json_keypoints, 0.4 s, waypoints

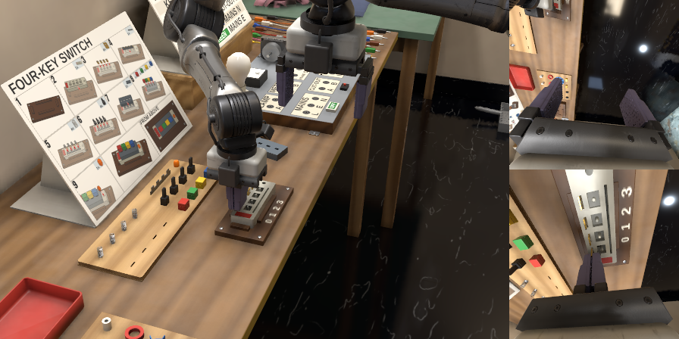R 358 -214 857, -1 0 -100, 0 100 0, 1. L 477 -39 1141, 0 0 -100, 0 100 0, 94. Base. Camera 1263 150 1528, -80 -29 -53, -35 94 0
{"right": {"points": [359.1, -214.1, 977.2, 358.3, -224.6, 857.2, 358.3, -203.9, 857.2]}, "left": {"points": [476.8, -39.2, 1261.2, 476.7, 17.9, 1141.2, 476.8, -96.1, 1141.1]}, "base": [0.0, 0.0, 0.000]}

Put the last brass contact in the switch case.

{"right": {"points": [359.6, -213.8, 968.2, 359.0, -224.0, 848.2, 359.0, -204.0, 848.2]}, "left": {"points": [476.8, -39.2, 1261.2, 476.8, 17.8, 1141.3, 476.8, -96.2, 1141.2]}, "base": [-0.1, 0.0, 0.000]}
